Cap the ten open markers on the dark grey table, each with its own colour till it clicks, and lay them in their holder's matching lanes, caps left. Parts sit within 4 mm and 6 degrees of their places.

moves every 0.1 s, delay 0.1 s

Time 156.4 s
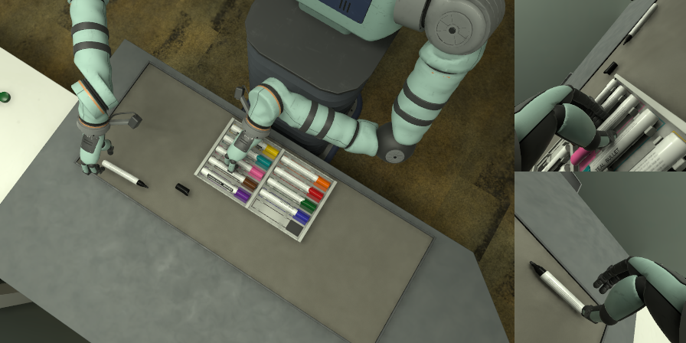C579 R416750307500600500450500413030t513518604i518560605m504561606e423701401 L491763309492599487556515581017t513477605i518447606m504448605e579734312

Lm500497500
L501498501
R501498500 L502495501m500497501
L502490501t500502500
L502485501t500501500i500499500m500499500
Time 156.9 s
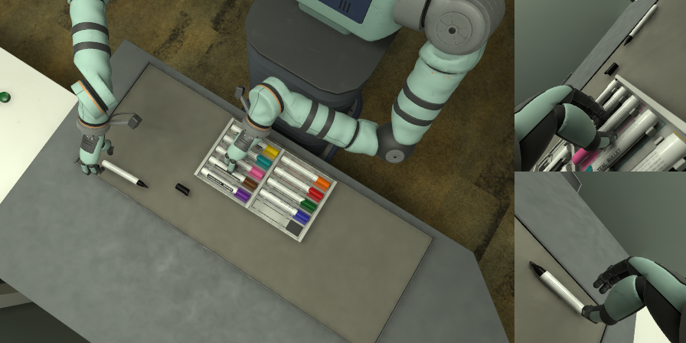C579 R415750307500600500450500413030t513518604i518560605m504561606e423701401 L491762309492599487556515581021t513478605i518446606m504444606e579735313

L497478499t500498500m500501500
L487469492501499499500e479495499
R501498500 L471471482503499498500m500501500e465487493
L454483471505498497500e453476487
L447495466506497497500e451469485
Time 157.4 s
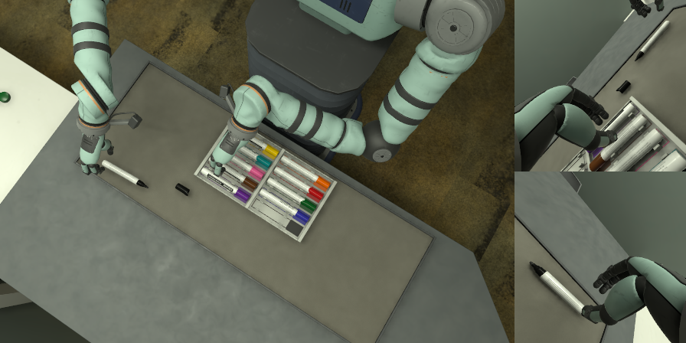C579 R416750307500600500450500413030t513518604i518560605m504561606e423701401 L482750304495599491556511582020t513477605i518445606m504445606e570732312

L450505468506497497500e456467488
L464511477505498498500e467473492
L480511487503499500500
L492508493501500501500
hold
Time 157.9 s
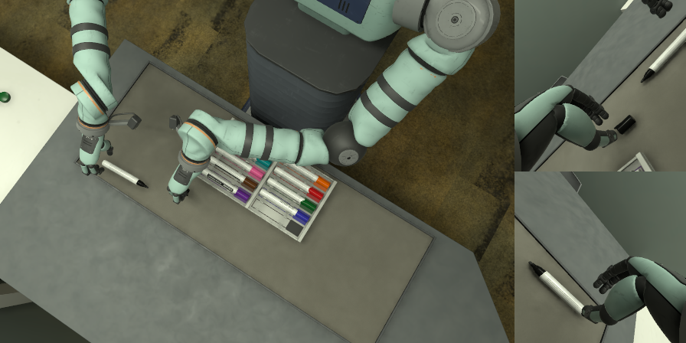C579 R415750306500600500450500413030t513518604i518560605m504561606e423701401 L462754291501600500552500585019t513477605i518445606m504445606e549718308

L501500500500500501500
hold
hold
L497505501t499504500i500496500m500495500
L493512503
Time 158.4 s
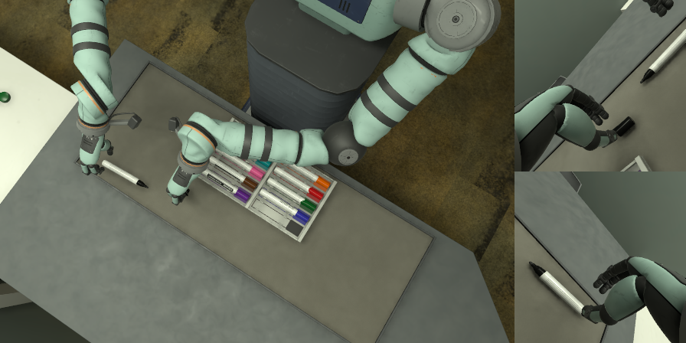C579 R415750307500600500450500413030t513518604i518560605m504561606e423701401 L461756291500600500553500585020t513477605i518445606m504445606e549718308

L494517503
L496519502t500502500
L499514501
L501508501
L502503500
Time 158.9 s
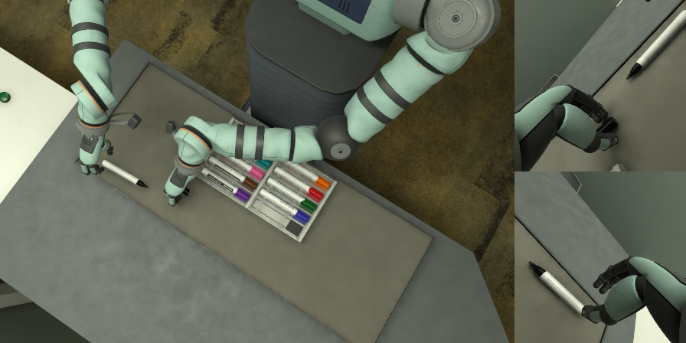C579 R415750307500600500450500413030t513518604i518560605m504561606e423701401 L458764292500600500553500585028t513481605i518441606m504440606e546717310

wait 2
Li500499499
Lt500496500i500505500m500504500
Lt500494500i500507500m500506500
Li500505500
Lt500495500i500507500m500506500
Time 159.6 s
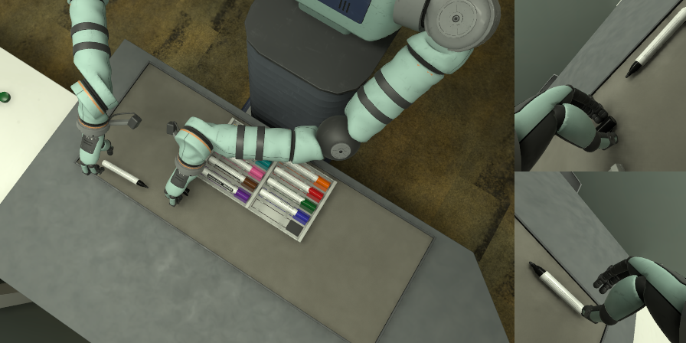C579 R415750307500600500450500413030t513518604i518560605m504561606e423701401 L458765292500600500553500585023t513478605i518444606m504443606e546717310

L501499501t500495500i500507500m500506500
Lm500506500
Lt500500499i500503499
Lt500494498i500506498m500502499
Lt501489497i500508497m500502498
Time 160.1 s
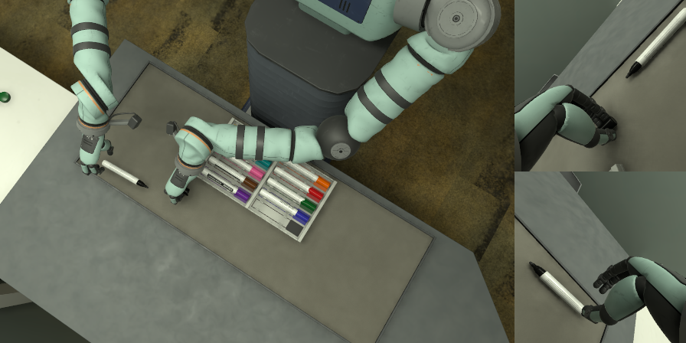C579 R415750307500600500450500413030t513518604i518560605m504561606e423701401 L458765292500600500553500585013t513475605i518449607m504449606e546717310

Lt501484496i499509497m500503498
R502498500 L502498501
R507502497 L502494500i499509497m500504498
R511507494 L502487499501500501500t502487496
R511509494 L503478498503500504500
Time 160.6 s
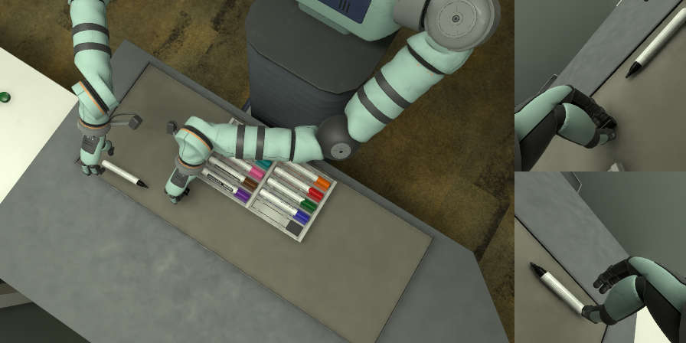C579 R416751306500600500450500413030t513518604i518560605m504561606e423701401 L458764292500600500553500585012t512474605i517450606m503449606e546717310

R509509496 L506471496507499509500
R506505498 L509467492516497518500e527506482
L512467488524496527500e541505472
L515468486528496532500e548507476
L516470485530496533500e547511488
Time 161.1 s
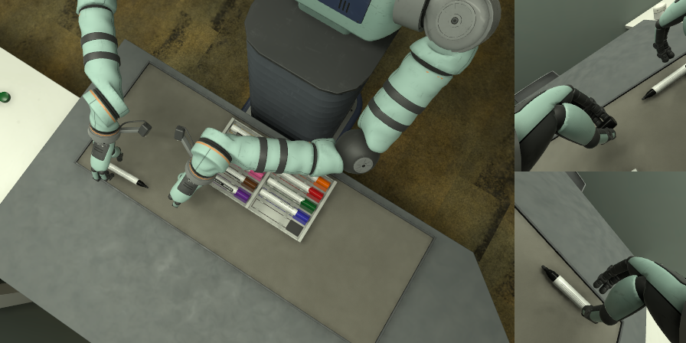C579 R420755304500600500450500413030t513518604i518560605m504561606e425704398 L460750289473594522550494586011t513474605i518450606m503449605e558720302

L517472484532496534500e543513497
L517474483532497534500e537513502
L517475481532497533500e529512505
L517478479532498532500e519511509
L515482479530498530500e506513515
